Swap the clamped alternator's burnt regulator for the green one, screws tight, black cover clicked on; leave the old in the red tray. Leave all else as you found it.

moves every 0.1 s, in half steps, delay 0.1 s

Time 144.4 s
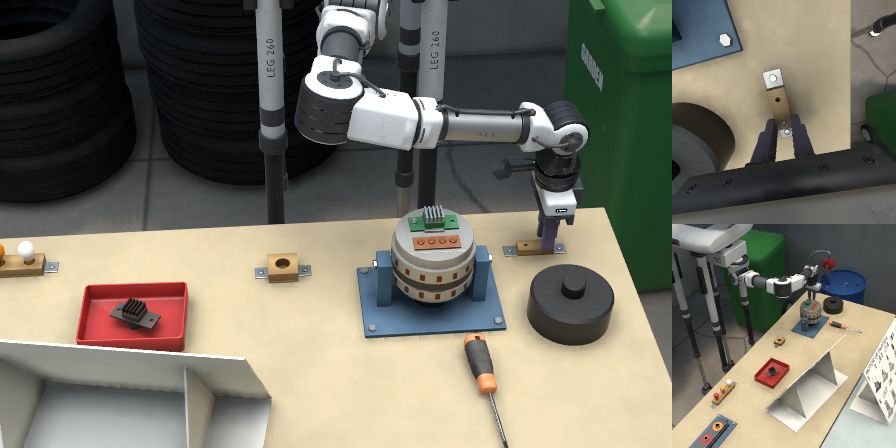C541 R586808587500600500493500600020e497731577

hold
hold
hold
hold
R500492500
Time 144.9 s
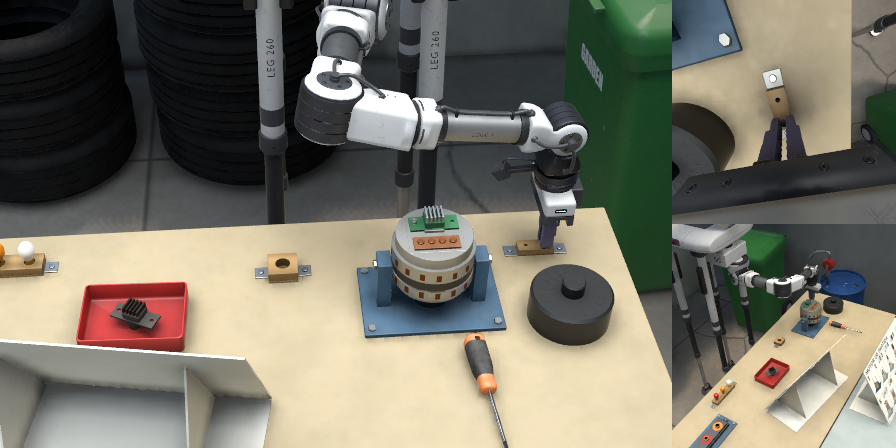C541 R586808587500600500493500600008e497731577

R500486500
R500478500e502484502
R498474500e499478504
R498470500
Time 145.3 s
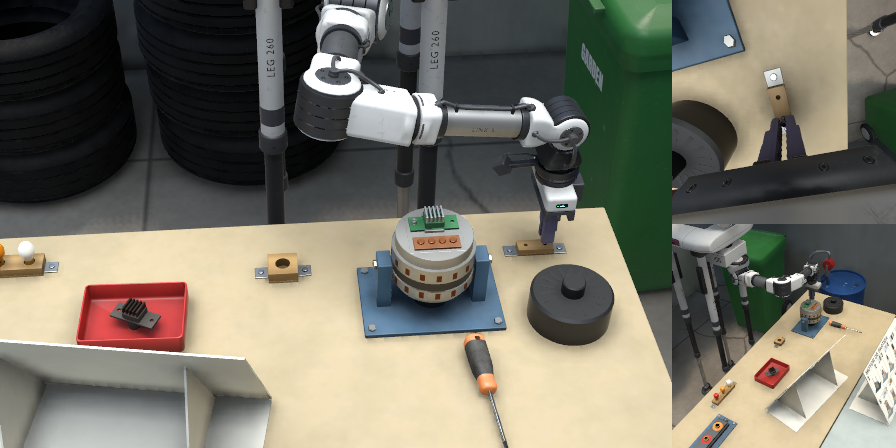C541 R586805587500600500493500600008e497729578

R496468499
R485460492
R468452483500500502500
R444442469e440472519
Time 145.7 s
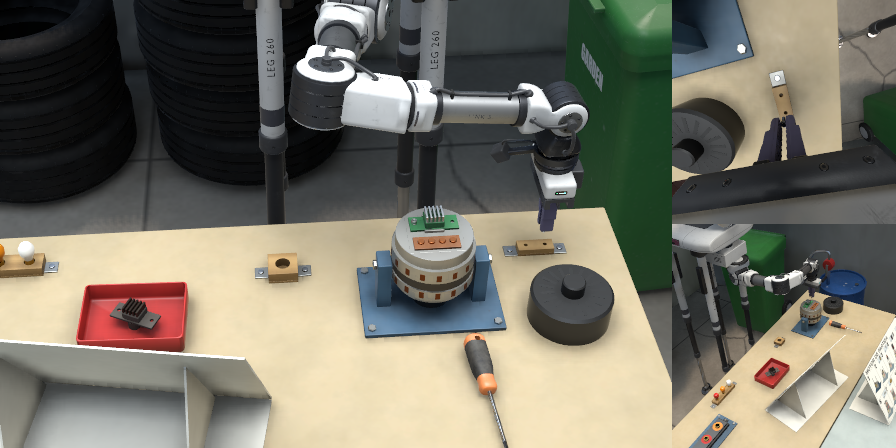C541 R584797586500600500493500600008e494725579

R423434460e420464530
R412428452e411468537
R410428451e417474540
R410428451500498502500e420476542
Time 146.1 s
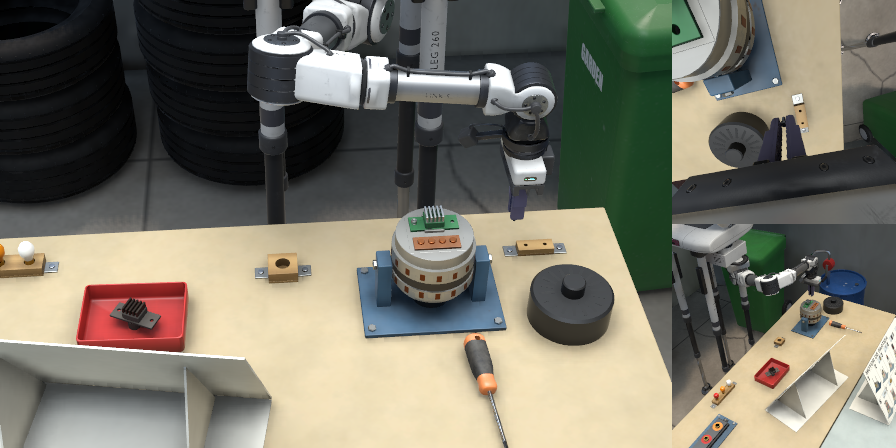C541 R568783577500600500493500600008e479719584

R410428451e428478543
R416430454e439480541
R426440458e452486535
R446462469e468492525
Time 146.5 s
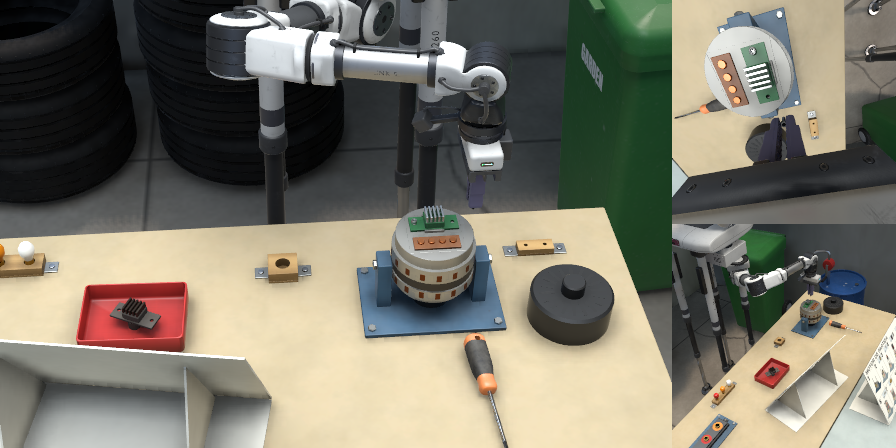C541 R550768567500600500492500600008e464715593

R465486480e479498515
R483508491e489504506
R494522497e494510499
R500520500e496510497
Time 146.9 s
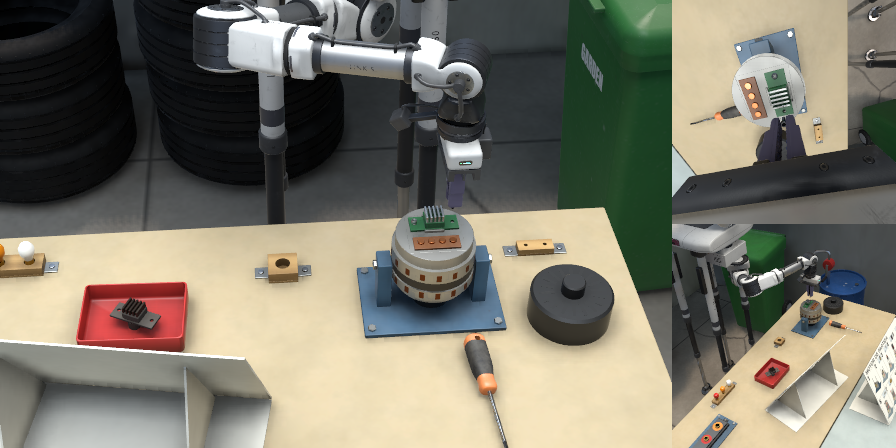C541 R544766564500600500492500600008e459714597

Re498504500
hold
hold
hold
